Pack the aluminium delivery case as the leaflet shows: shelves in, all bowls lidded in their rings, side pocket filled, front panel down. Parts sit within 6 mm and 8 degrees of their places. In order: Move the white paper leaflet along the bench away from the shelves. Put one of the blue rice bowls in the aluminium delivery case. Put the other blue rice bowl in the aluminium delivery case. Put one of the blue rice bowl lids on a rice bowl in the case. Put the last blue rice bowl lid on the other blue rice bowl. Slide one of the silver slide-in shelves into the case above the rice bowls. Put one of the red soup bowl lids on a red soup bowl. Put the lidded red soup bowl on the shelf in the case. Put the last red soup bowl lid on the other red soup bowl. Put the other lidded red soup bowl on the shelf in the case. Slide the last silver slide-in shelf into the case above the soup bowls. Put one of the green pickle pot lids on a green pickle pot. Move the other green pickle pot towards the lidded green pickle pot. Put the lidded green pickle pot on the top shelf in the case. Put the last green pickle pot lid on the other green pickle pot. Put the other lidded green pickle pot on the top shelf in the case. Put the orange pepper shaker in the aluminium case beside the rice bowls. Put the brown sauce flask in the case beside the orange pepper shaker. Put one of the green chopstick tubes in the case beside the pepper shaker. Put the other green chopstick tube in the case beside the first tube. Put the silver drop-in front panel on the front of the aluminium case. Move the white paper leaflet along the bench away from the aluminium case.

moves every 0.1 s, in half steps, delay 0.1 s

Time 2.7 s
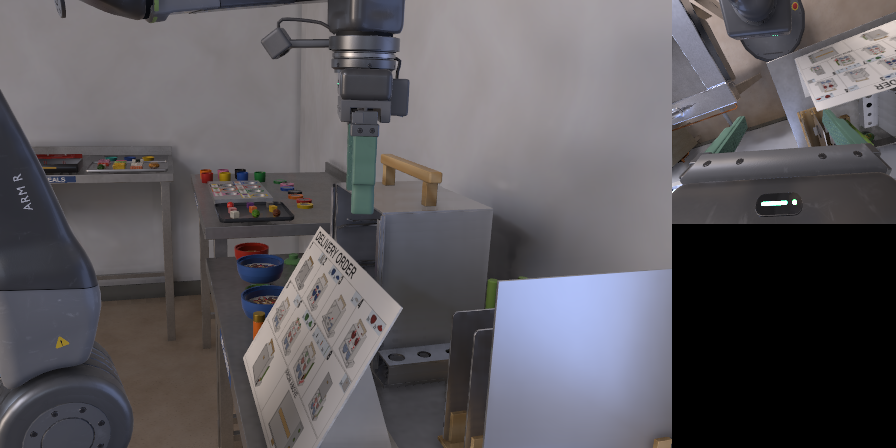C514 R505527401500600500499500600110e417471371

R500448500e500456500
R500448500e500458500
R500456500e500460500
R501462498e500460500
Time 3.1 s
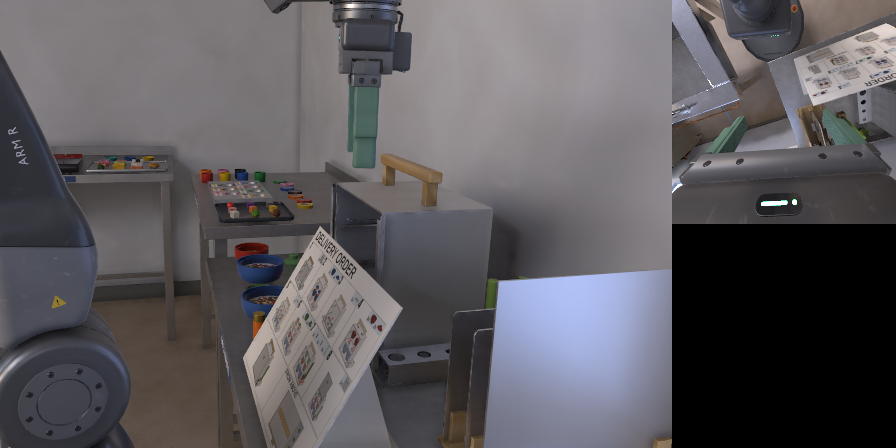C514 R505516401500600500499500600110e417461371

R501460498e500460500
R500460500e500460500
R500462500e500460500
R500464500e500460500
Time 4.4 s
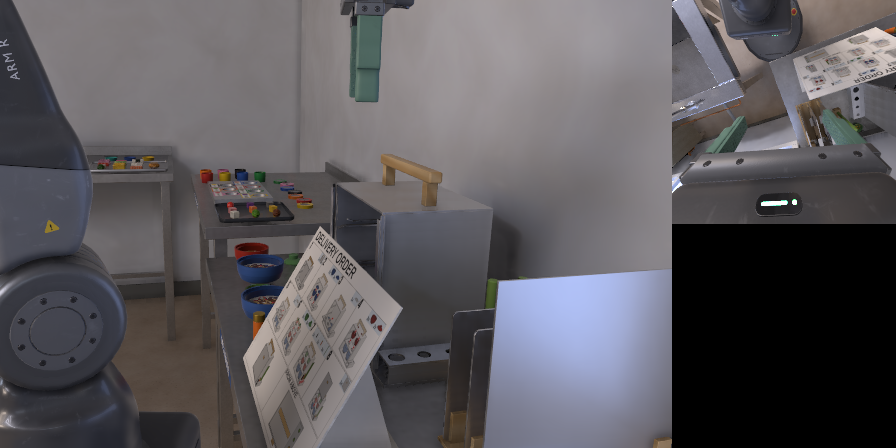C514 R505503401500600500499500600110e418445371

B497519507
B495529510
B494538514
R499500504 B493545516
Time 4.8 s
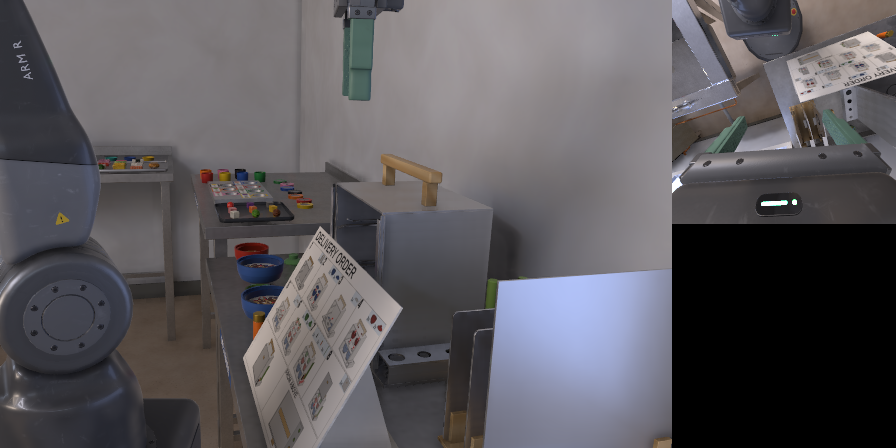C514 R503503412500600500496500600110e416445379

B492552519
B491557521
B491562522
B490565523
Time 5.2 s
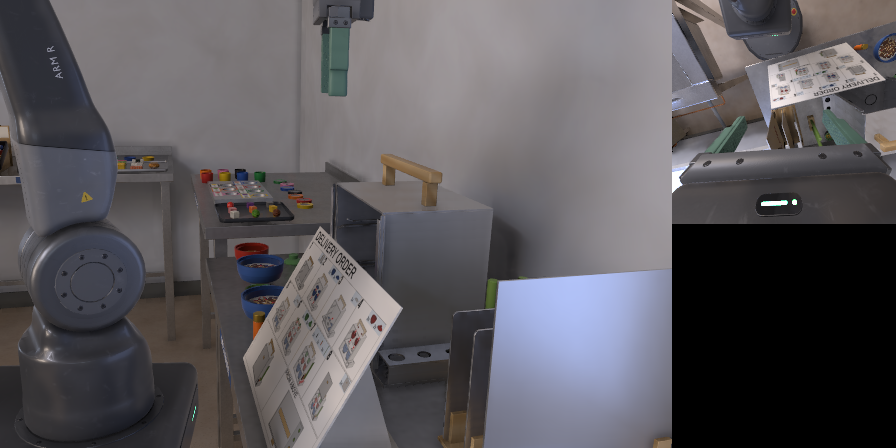C514 R496503441500600500490500600110e412445401

B489567524
B489567525
B489566524
B490564523
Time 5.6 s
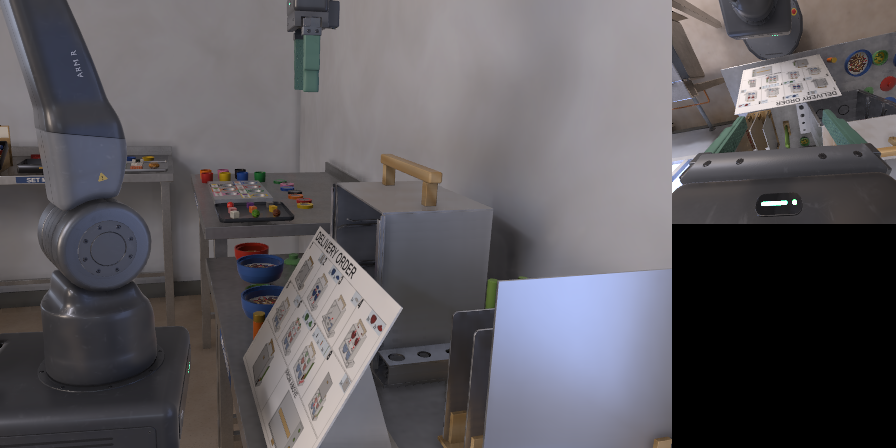C514 R486503476500600500483500599110e406445429

B491561522
B491556520
B492549518
B494542515
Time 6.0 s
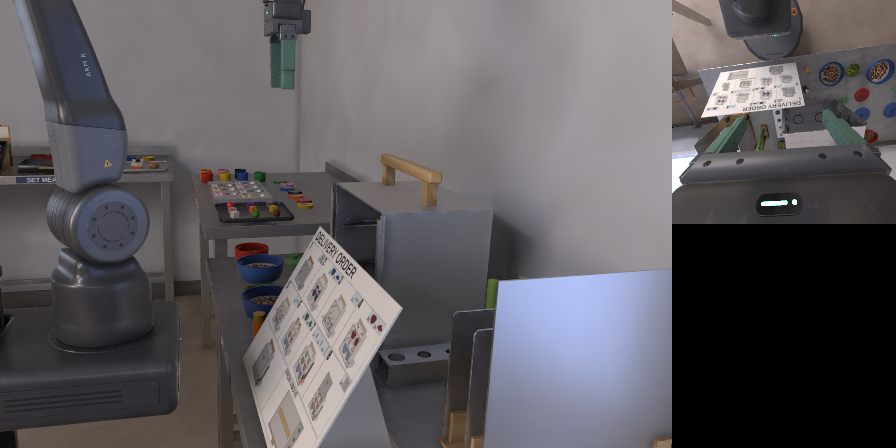C514 R475503506500600500477500597110e397445455

B495534513
B496526509
B497516506
B499507503
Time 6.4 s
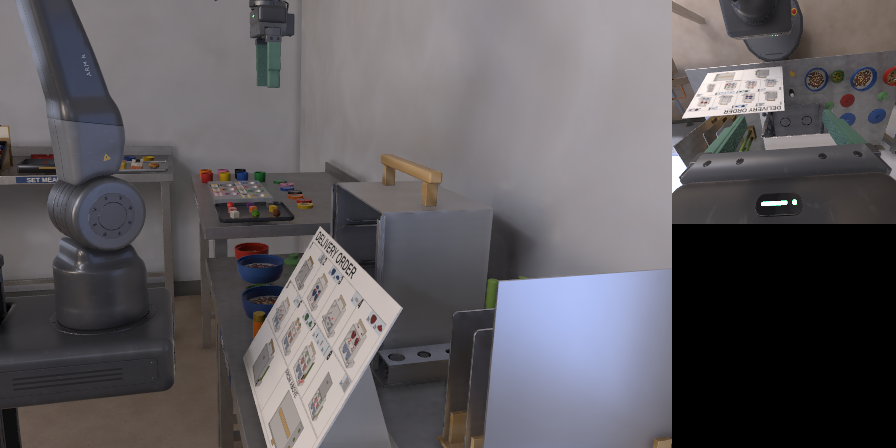C514 R468503522500600500473500596110e392445470

hold
hold
hold
hold
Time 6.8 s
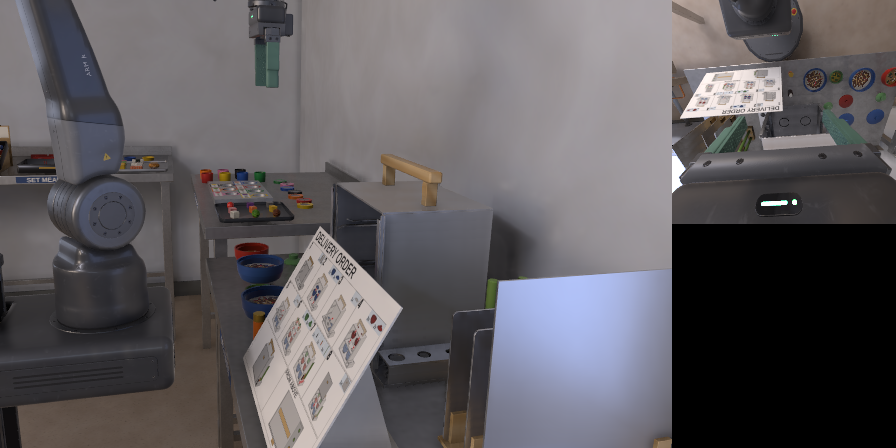C514 R468503522500600500473500596110e391445471

R506508491498508501460
R515520480495518503460
R524532468491526504460
R527538462487532506500
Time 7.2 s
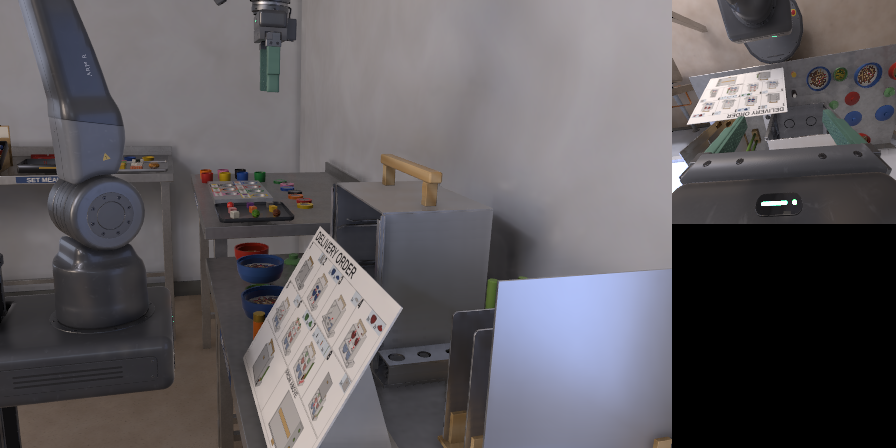C514 R470506520498600497482502598110e392444473

R527538462489532505460
R525534465489530505460
R527538462489534505464
R532544455487540506500
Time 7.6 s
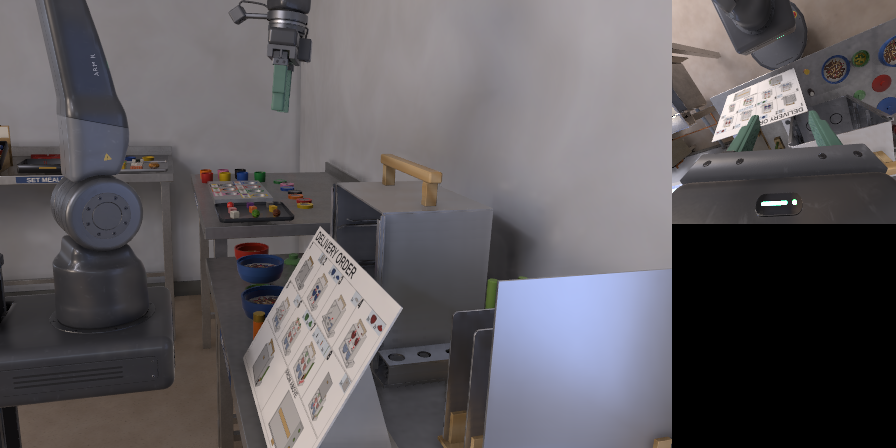C514 R475514511492599490506510599059e396444478

R538554446484546509500
R542560441483552510500
R543562440480556509500
R542562438480556509500
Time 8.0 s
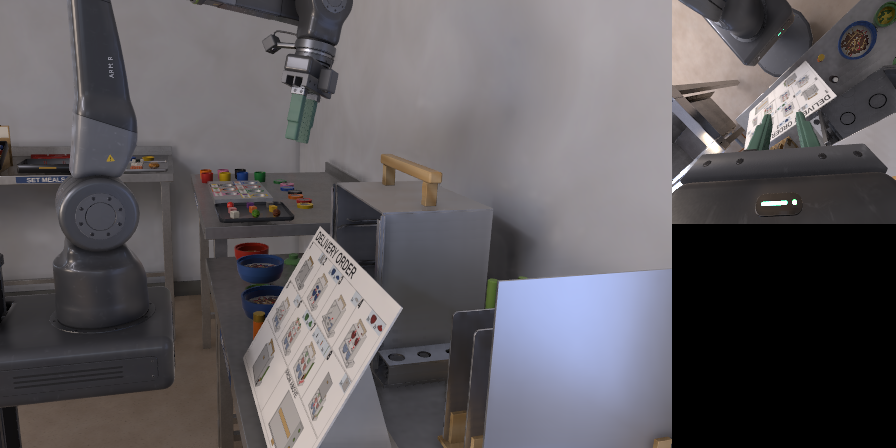C514 R484526500480597484540523589034e408443485

R542562438483554510500
R543562440483554510500
R543562440481554508500
R541560444481554508500
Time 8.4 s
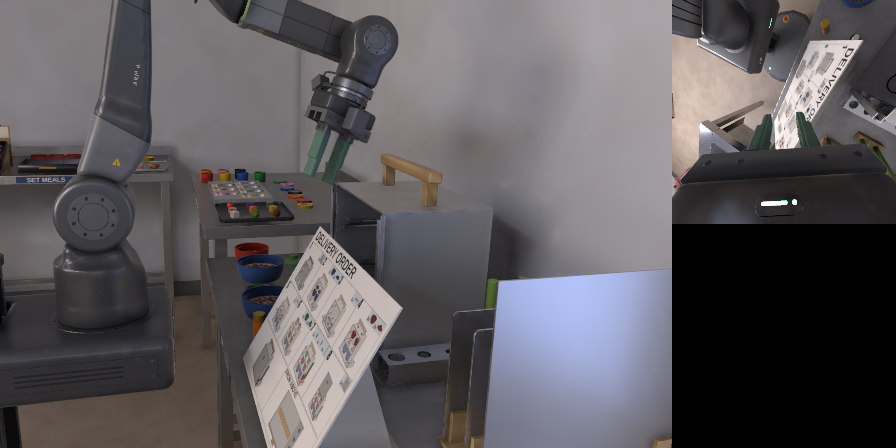C514 R494540486465592482569538561034e428446491

R536554450483548507500
R530546456486540508500
R521532468489530505500
R512520479492520503500
